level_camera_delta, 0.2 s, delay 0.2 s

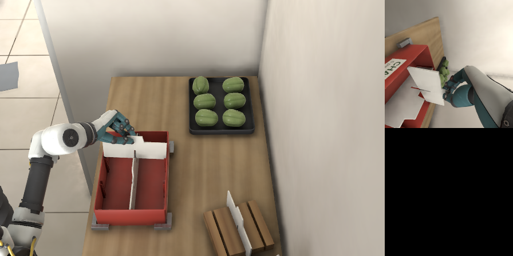R -177 985 846, 76 65 5, -1 -7 100, 0, tips 15 40 125, 24 53 126, 6 55 125, -10 43 56, -22 42 51. Base. Camera 1140, 0 74 67, 100 0 0

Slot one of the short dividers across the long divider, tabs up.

R495506500500500495500t502512496i498493497m499495498r500499500l500500500 B500500500
